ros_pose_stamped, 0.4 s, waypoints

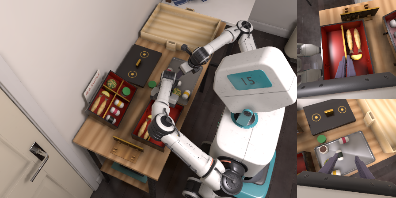R 411 -293 91, 32 -18 -93, -50 -87 0, 69. L 427 -14 40, 1 35 -94, 100 -2 0, 5. Camera 168 577 1294, 25 -46 -85, -90 -43 -3
right_pose: {position: {x: 0.4108, y: -0.2930, z: 0.0905}, orientation: {x: 0.949, y: -0.254, z: 0.182, w: 0.047}}
right_gripper: {position: 0.0689}
left_pose: {position: {x: 0.4266, y: -0.0141, z: 0.0398}, orientation: {x: -0.702, y: -0.690, z: -0.126, w: 0.125}}
left_gripper: {position: 0.0048}

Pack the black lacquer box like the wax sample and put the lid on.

right_pose: {position: {x: 0.4108, y: -0.2930, z: 0.0906}, orientation: {x: 0.949, y: -0.254, z: 0.182, w: 0.047}}
left_pose: {position: {x: 0.4266, y: -0.0141, z: 0.0378}, orientation: {x: -0.702, y: -0.690, z: -0.126, w: 0.124}}
left_gripper: {position: 0.0178}
